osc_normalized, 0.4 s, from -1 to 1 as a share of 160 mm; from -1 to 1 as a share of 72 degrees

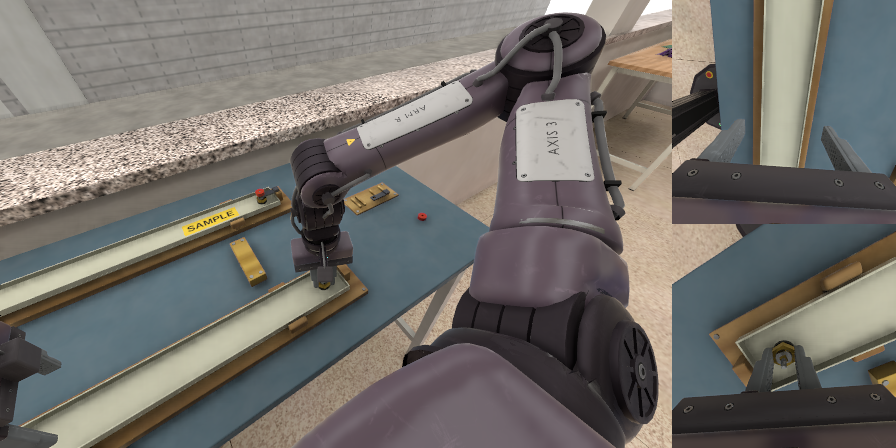R 379 -251 30, 0 0 -100, 49 87 0, 24. L 429 175 114, 0 0 -100, 99 -12 0, 92. Base. Camera 113 -55 525, 54 -47 -70, -66 -75 0

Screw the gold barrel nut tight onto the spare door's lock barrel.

[0.000, 0.000, 0.000, 0.001, -0.001, -0.034, 1.00, 0.000, 0.000, 0.000, 0.000, 0.000, 0.000, -0.67, 0.000, 0.000, 0.000]
